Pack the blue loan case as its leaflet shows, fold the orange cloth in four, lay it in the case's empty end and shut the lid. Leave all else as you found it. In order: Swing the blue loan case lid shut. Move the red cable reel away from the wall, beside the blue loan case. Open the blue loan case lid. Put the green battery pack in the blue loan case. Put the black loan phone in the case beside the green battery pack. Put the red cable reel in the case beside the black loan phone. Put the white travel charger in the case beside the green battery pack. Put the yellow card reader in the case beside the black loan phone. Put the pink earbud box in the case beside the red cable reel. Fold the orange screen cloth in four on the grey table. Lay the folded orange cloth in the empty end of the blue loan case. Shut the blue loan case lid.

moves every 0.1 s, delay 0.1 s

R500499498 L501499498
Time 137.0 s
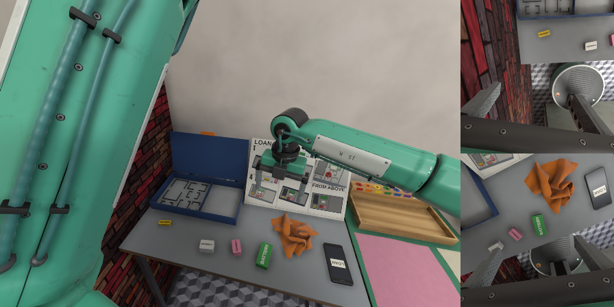C533 R537603355500600499590500456110e605555292 L421578357501600499590499456110e486482305 E527533

E498509
E494530
R501499499 E489551
E488556
E491542
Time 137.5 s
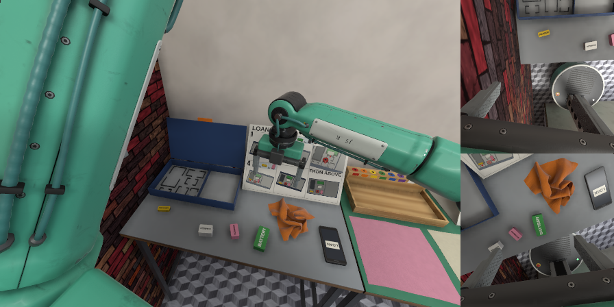C538 R534601356500600499591500458110e604553295 L418576356501600499590499457110e485480305 E525538

hold
hold
hold
hold
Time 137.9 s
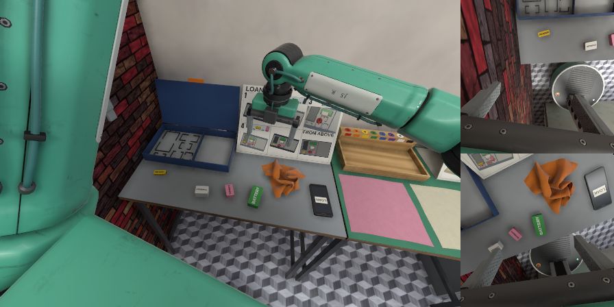C547 R530598359500600499592500460110e602550300 L415573355501600499592499460110e482477306 E524546

hold
hold
R510500490500499500500
R520502481500498500500
R530504473500498500500 L501498498
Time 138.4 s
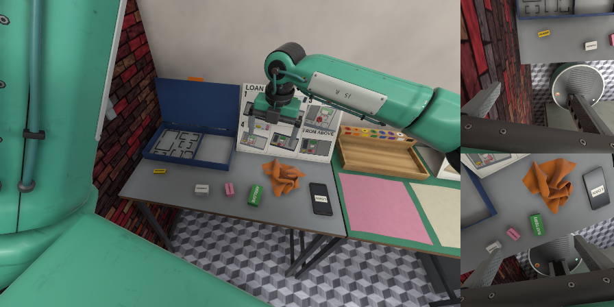C547 R534599355500600499592500462110e607550297 L415573355501600499592499460110e483477306 E524546

R535505468500497500500
R538505466500497500500
R538505465500497500500
R538504465500497500500
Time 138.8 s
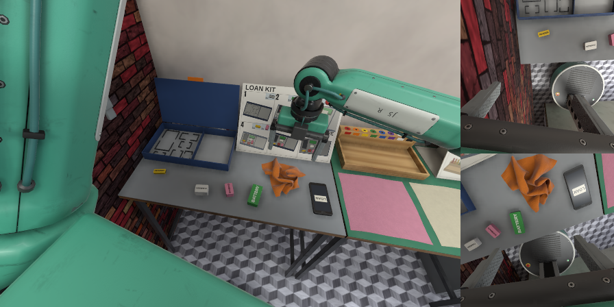C547 R549601342500600500594500465110e624552286 L414573355501600499592499460110e482477306 E524546

R538504465500496500500
R539505466500497500500
R539506466500497500500
R538505466499497500500
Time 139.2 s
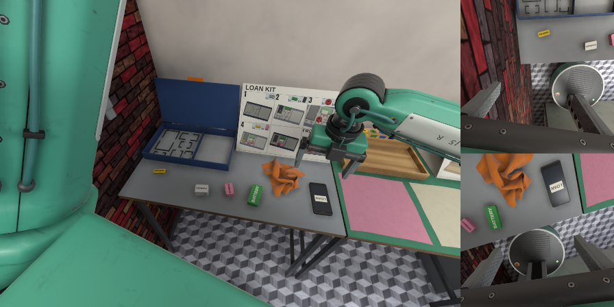C547 R566604328500600500595500470110e640555271 L414573356501600499592499460110e482477306 E524546

R538505465499496500500
R538505465500497500500
R538505466500497500500e525502453
R537505466500497499500e521500453
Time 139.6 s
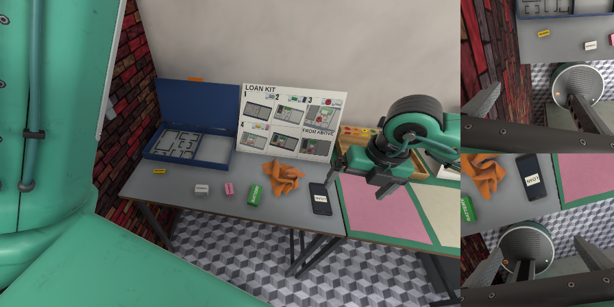C547 R582606313499600500597501475110e652557251 L414573356501600499592499460110e482477307 E524546

R537505466499497499500
R537505466499497500500
R535504468500497500500
R530504472500497500500
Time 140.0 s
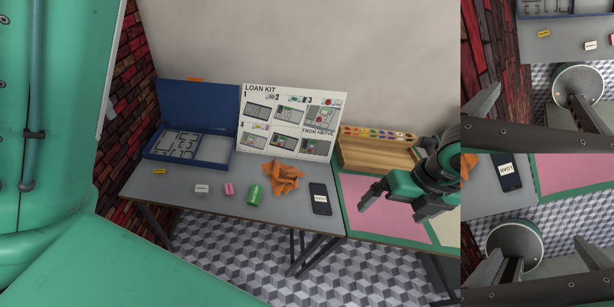C547 R598608299500600500598501479110e659558229 L414573356501600499592499460110e482477307 E524546

R524503478500498500500
R512502488
R503500496
hold
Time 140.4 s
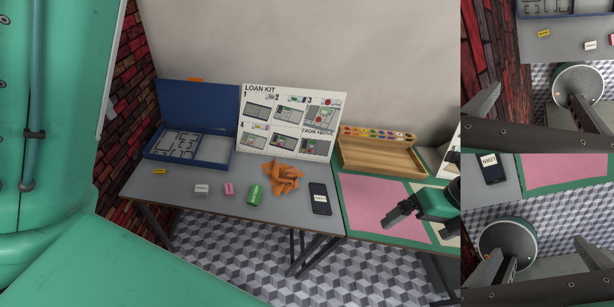C547 R605610294499600500598501481110e660559219 L414573356501600499592499460110e482477307 E524546

R499499500500500499500
hold
hold
hold
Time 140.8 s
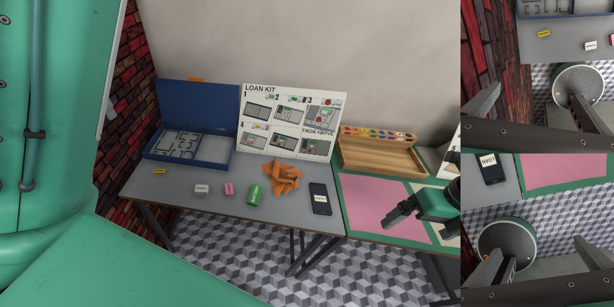C547 R605610293500600500598500481110e660559219 L414573356501600499592499460110e482477307 E524546

hold
R498498500
hold
hold
hold
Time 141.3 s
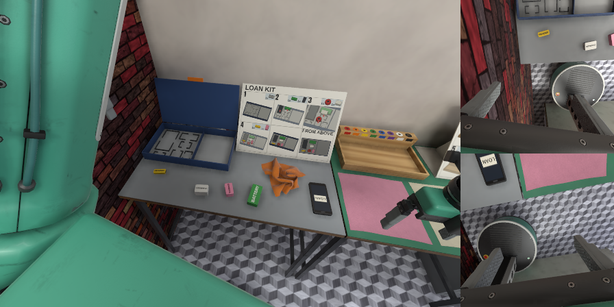C547 R605609294500600500598500481110e660558219 L414573356501600499592499460110e482477307 E524546

B502497501
B506489503
B513478506
B520467508
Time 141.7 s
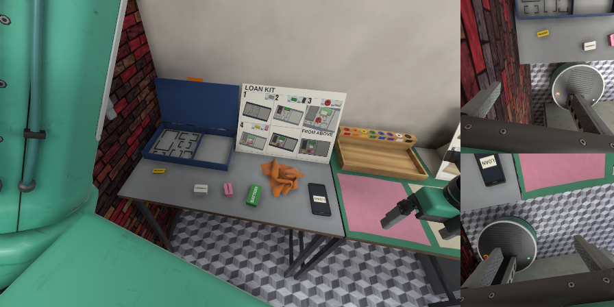C547 R605609294501600500598500481110e661559219 L415573356501600499592499460110e482477307 E524546

B526458511
B530451513
B532447514
B533446514
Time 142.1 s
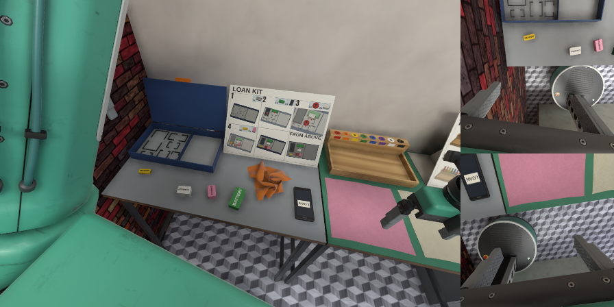C547 R605610294500600500598500481110e660559219 L415573356501600499592499460110e482477307 E524546

B532448513
B529453512
B525459511
B519468509
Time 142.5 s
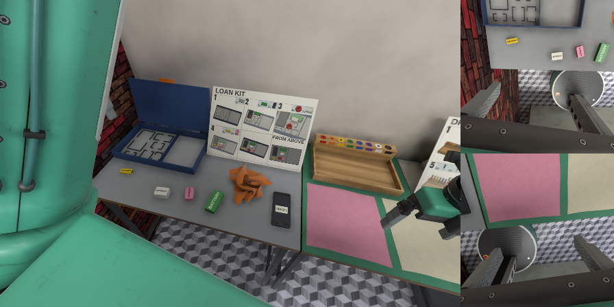C547 R604610294500600500598500481110e657558218 L414572356500600499592499460110e479477307 E524546

B513479505
B506491502
hold
hold
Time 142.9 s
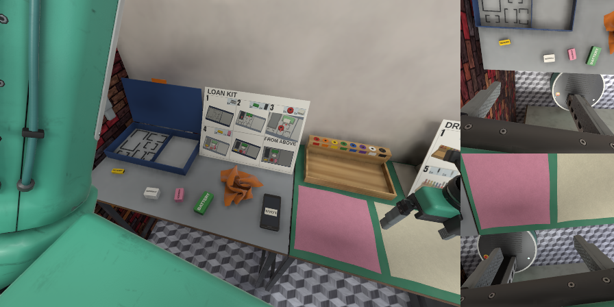C547 R604610294500600500598500481110e659558219 L414572356500600499592499460110e480477307 E524546

hold
hold
hold
hold
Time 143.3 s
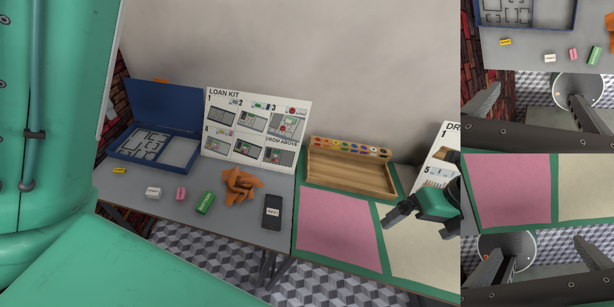C547 R605609294500600500598500481110e660558219 L415573356501600499592499460110e482477307 E524546

hold
hold
L498500499500501500500
L495500501500504503500
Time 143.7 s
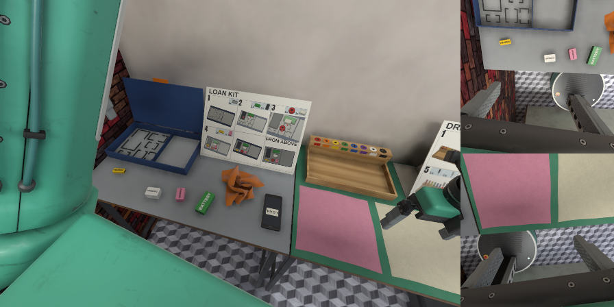C547 R605609294500600500598500481110e660559219 L414573356501600499591499459110e482477307 E524546

L487499505499510508500e500502503
L479498510498519514500e499502504
L471496517497528519500e499502505
L465491526496536524500e500504506
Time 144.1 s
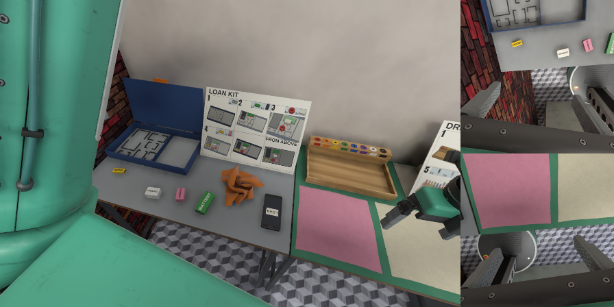C547 R605609294500600500598500481110e660559219 L408572359486599499581511442110e482477307 E524546

L463485538495543528500e500505507
L466478550493550532500e500505507
L474472563491555535500e500505508
L486467575490559537500e500505508
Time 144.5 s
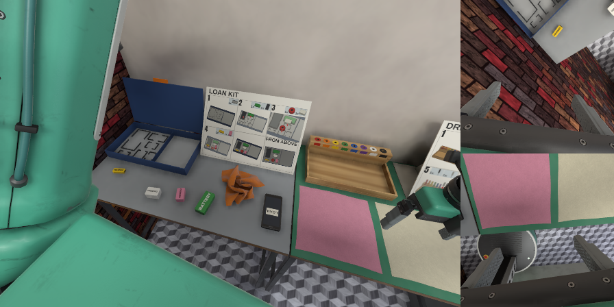C547 R605609294500600500598500481110e660558219 L394565377449585513518525405110e481478309 E524546

L503464582490560538500e500505508
L521463585491560539500
L537466581492558538500
L549471572493554536500
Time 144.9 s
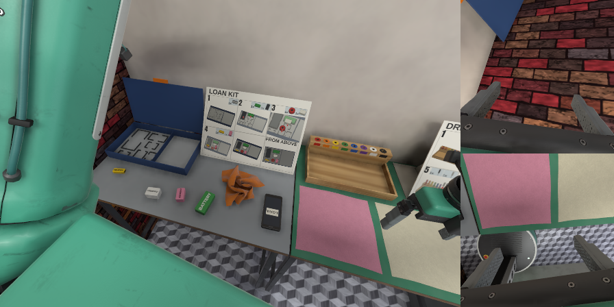C547 R605609294500600500598500481110e660559219 L400549416441554560425490435110e480480313 E524546

L555477561495549533500
L557482549496543529500
L551487535498535524500
L541491523500527518500e502505505
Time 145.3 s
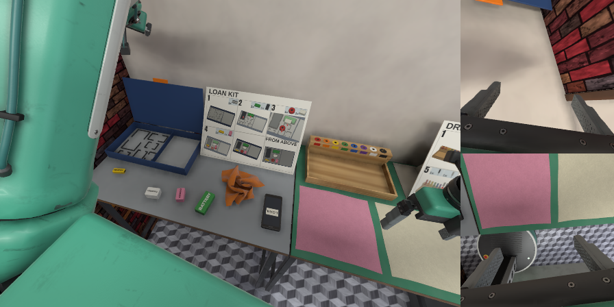C547 R605609293500600500598500481110e660558219 L420542436465540585412454486110e479481314 E524546

L528495513500518512500e503505505
L514497506500509506500
L503498501
hold
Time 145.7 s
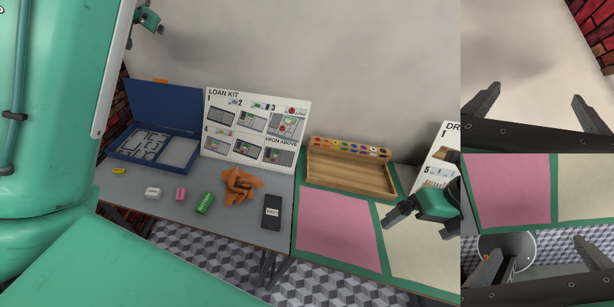C547 R605609293500600500598500481110e660558219 L430540442479536591420441505110e480482315 E524546

hold
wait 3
L498499498
hold
hold
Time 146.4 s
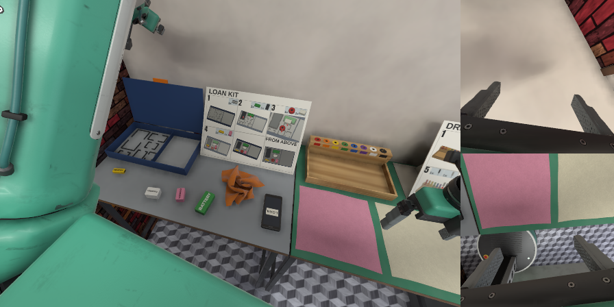C547 R605609293500600500598500481110e660558219 L430540441479536591419441505110e480481315 E524546

hold
L498499500500501501500
L495497501500503504500
L491494504501506511500
L487489507501510520500
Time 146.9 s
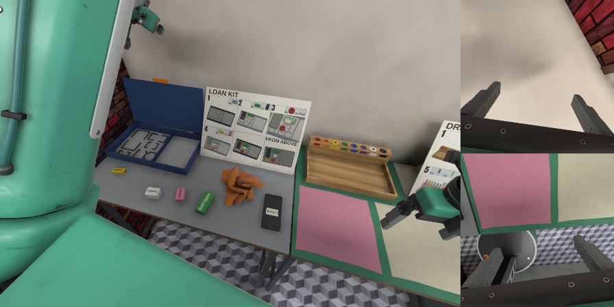C547 R605609294500600500598500481110e660559219 L429539442480535592422438507110e480482316 E524546

L486486509501514529500
L486483509500518537500
L489483508499521544500
L495482506498524548500
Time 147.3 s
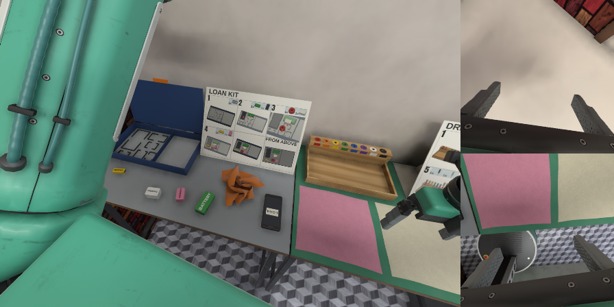C547 R605609294500600500598500481110e660558219 L424533446487527595462410521110e485491323 E524546

L502485503497528553500e514534523
L510489499495530554500e516538522
L517496495493531555500e516540521
L522501491492532552500e514538518
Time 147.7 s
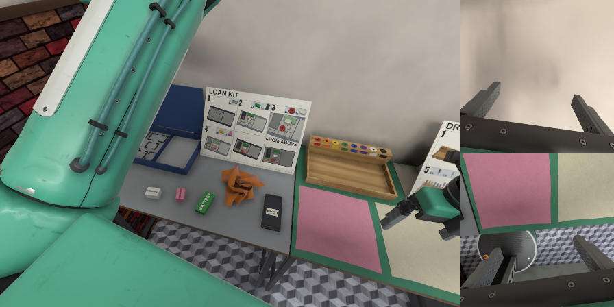C547 R605609293500600500598500481110e660558219 L426528447506531595545415525110e491505332 E524546

L524506487491532549500e513537515
L524509484490529543500e511535513
L522510483490526536500e510532510
L519510484490523529500e507526508
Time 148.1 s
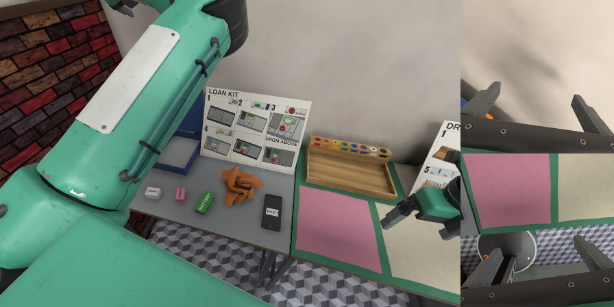C547 R605609293500600500598500481110e660558219 L436530442517553583595468501110e497520337 E524546

L514509486492518522500e505520506
L509506490494512514500e503514504
L504503494497506507500e501507502
Le499504502
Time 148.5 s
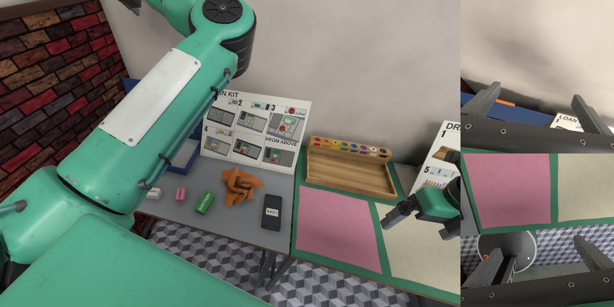C547 R605610293500600500598500481110e660559219 L442534437518567572598496480110e498526338 E524546

hold
hold
L498499500500500500500
L496499501501501502500
